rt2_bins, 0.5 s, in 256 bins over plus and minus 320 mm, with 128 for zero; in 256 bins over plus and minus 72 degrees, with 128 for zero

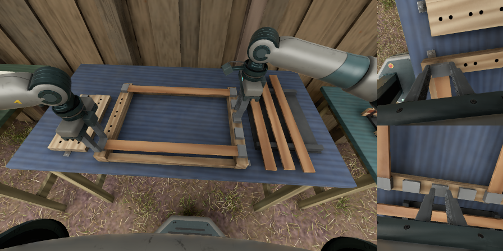R 560 -166 88, 0 0 -100, 100 0 0, 25. L 411 337 58, 0 0 -100, 100 0 0, 44. Base. Head 3 54. Camera 128 5 576, 59 3 -81, 5 -100 0

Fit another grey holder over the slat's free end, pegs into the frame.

0 128 128 127 128 128 128 206 128 128 132 128 128 128 139 128 128 128 128 128
